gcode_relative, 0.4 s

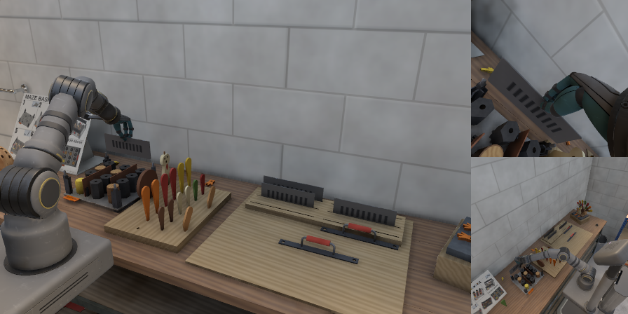R 648 248 180, 18 -1 -98, 98 2 18, 0, tips 13 33 104, 17 43 105, 4 44 105. Base. Camera -409 -699 657, 84 39 -38, 43 -90 1

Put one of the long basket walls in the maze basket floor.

G91 G1 X0.8 Y-2.6 Z-23.8 A1.7 B-0.1 C0.0 S0.4
